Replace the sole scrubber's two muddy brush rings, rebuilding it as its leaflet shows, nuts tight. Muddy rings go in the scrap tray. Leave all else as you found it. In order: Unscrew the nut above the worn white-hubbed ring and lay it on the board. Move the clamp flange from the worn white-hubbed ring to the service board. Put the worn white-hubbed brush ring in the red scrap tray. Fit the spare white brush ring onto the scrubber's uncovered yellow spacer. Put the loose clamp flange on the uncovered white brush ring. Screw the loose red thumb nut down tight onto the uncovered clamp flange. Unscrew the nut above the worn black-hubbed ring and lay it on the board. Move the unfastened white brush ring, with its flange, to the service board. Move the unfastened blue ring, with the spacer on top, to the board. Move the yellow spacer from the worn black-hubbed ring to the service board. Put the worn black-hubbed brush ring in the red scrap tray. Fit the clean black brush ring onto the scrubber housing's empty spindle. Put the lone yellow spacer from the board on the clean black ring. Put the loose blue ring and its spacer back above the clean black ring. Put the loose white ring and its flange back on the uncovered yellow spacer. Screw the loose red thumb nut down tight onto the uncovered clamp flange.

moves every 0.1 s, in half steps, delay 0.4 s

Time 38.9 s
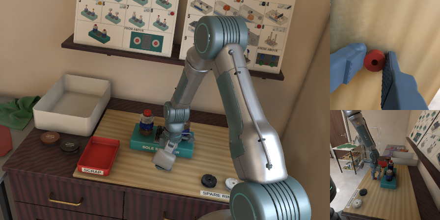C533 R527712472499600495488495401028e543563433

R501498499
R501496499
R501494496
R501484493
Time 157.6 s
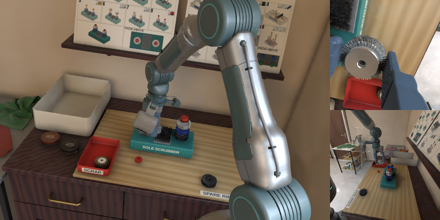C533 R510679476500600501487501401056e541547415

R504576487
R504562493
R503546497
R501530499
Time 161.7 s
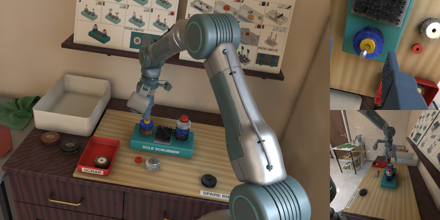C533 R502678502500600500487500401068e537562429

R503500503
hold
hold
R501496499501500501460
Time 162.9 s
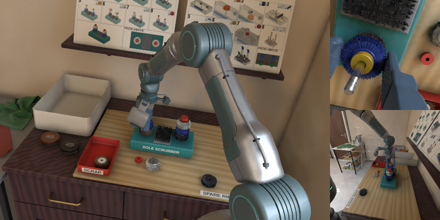C533 R502691503500600500487500401056e535568434

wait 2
R501484499
R501466499
R503442497
R503426497
R503416497
R501418496
R500432492
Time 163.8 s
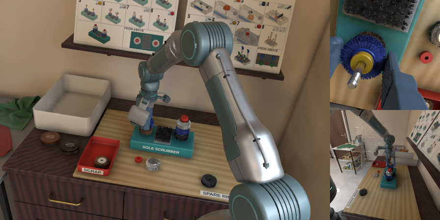C533 R502687503500600500487500401056e536565432

R496452483
R490476467
R483496447
R477516430
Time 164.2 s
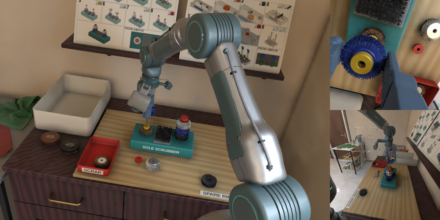C533 R502672503500600500487500401056e538560428

R473530422
R473540422
R474544425
R475548429
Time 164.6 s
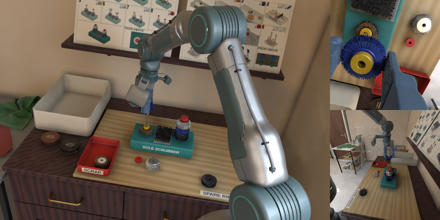C533 R499667495500600501487501401056e537553421

R475552429
R478556432
R478560435
R480564439
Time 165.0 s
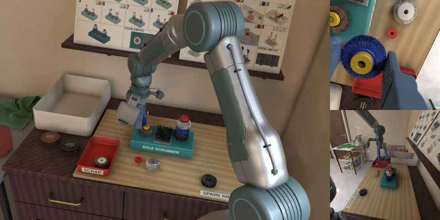C533 R494675481500600501487501401056e534552417

R483570444
R486574455
R490574467
R495564482
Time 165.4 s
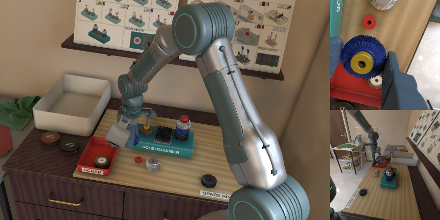C533 R489687467500600501487501401056e528553415

R500548494
R501532499
R503520497500500500512
R503508497
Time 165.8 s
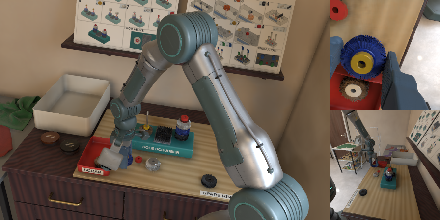C533 R485703458501600500487500401056e520560417

hold
hold
R501498499
hold
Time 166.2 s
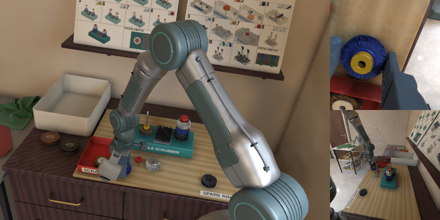C533 R485712457500600500487500401056e517565420

hold
hold
R501494496
R503490494
R503480494
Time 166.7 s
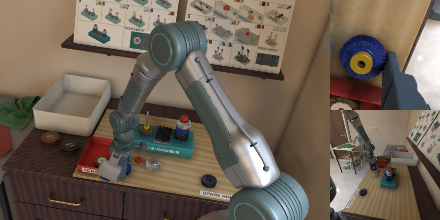C533 R485712457500600500487500401068e517566420

R501464496
R501438499
R501416501501500501467
R509404511499500501500
R514402523494500500500
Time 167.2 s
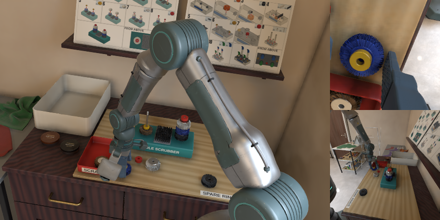C533 R485709456501600500487500401068e518563418

R518408543492500500500
R521416557
R526426567496500499500
R531436573496500499500
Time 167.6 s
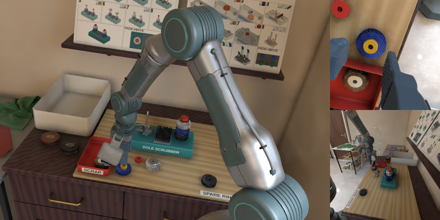C533 R486693458500600500487500401038e523555413

R533448583494500500500
R536458589
R537468590497500500500
R537476590497502500500
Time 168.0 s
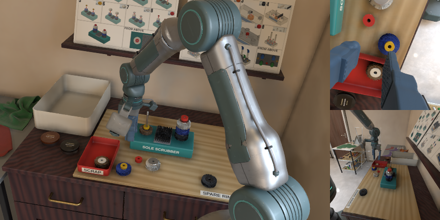C533 R490676471499600495488495401035e531550413

R534488587497502500500
R531498579497500500500
R524508557
R516512533
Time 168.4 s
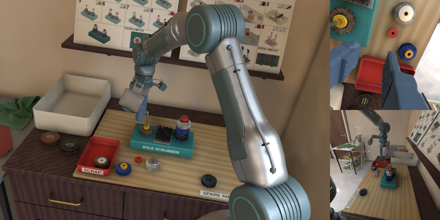C533 R497668490499600492488492401035e536554421

R508508512
R503500503
hold
R503498497500500500500
